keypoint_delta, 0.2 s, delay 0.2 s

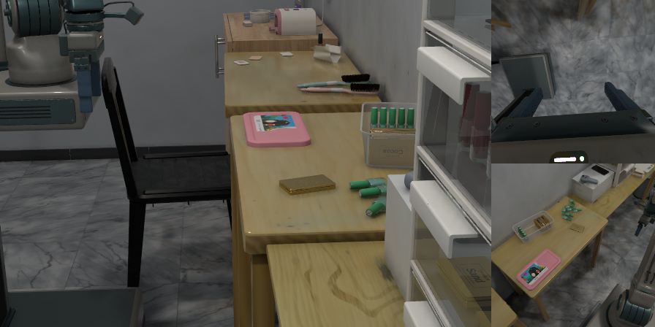R -279 340 1413, 0 100 0, 5 0 -100, 110. Camera 559, 0 31 95, 100 1 0

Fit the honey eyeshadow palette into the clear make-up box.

R500545500500499501500500501
